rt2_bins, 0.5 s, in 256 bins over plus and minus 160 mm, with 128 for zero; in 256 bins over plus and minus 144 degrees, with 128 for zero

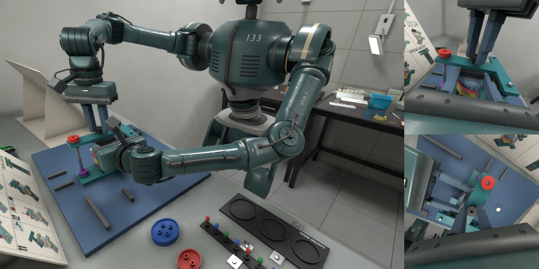R 520 -173 1005, 0 0 -100, 55 -83 0, 24. L 523 -145 966, -13 -98 -17, -99 13 -1, 51. Base. Camera 759 342 1249, -72 -52 -46, -60 80 3

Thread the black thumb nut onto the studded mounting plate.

0 128 128 126 128 128 122 252 128 128 128 128 128 128 158 128 128 128
